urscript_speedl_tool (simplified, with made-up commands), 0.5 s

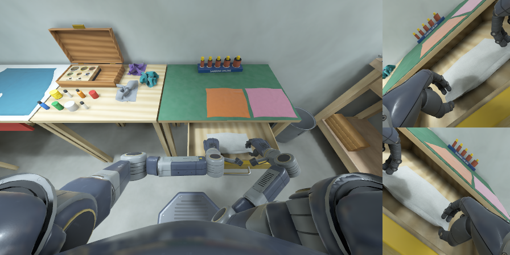R 322 654 289, -2 99 16, -10 -16 98, 23, tips 15 28 124, 24 65 125, 6 65 125, -10 40 66, -21 39 59. L 116 654 289, 2 99 16, -10 16 -98, 22, tips 15 -28 125, 24 -65 126, 7 -65 125, -10 -40 66, -22 -39 60. Base. Head 0 56. Camera 1399, 0 83 56, 100 0 0

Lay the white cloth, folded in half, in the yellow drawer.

right: speedl(in_tool([0.003, -0.011, -0.042, 0.09, 0.00, 0.00]), a=5)
right: rq_move(195)
right: set_thumb([0.000, 0.000, 0.000])
right: set_index([0.000, 0.000, 0.000])
right: set_middle([0.000, 0.000, 0.000])
right: set_ring([0.000, 0.000, 0.000])
right: set_little([0.000, 0.000, 0.000])
left: speedl(in_tool([0.002, 0.010, -0.041, -0.08, 0.00, 0.00]), a=5)
left: rq_move(196)
left: set_thumb([0.000, 0.000, 0.000])
left: set_index([0.000, 0.000, 0.000])
left: set_middle([0.000, 0.000, 0.000])
left: set_ring([0.000, 0.000, 0.000])
left: set_little([0.000, 0.000, 0.000])
set_base([0.000, 0.000, 0.000])
set_head([0.00, 0.00])
